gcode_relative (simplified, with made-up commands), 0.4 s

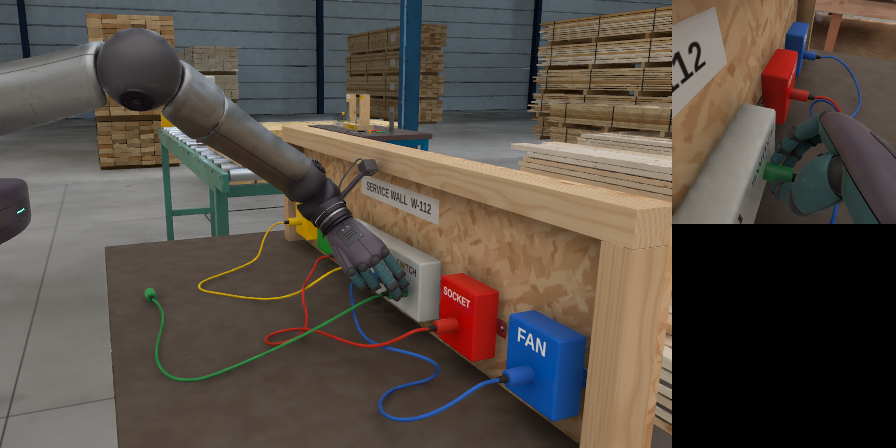R 744 77 83, 52 13 -85, 25 -97 0, 12, tips 11 32 123, 24 57 124, 6 61 125, -11 43 56, -22 42 50. Base. Camera 602 -848 412, 5 97 -23, 100 -5 0

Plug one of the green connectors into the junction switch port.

G91 G1 X-2.1 Y-1.9 Z-1.1 A0.0 B0.0 C0.0 S0.0
M100 (thumb) -1.5 -2.7 1.6
M100 (index) 0.8 0.9 0.6
M100 (middle) 0.0 2.1 1.2
M100 (base) 0.7 0.3 0.1
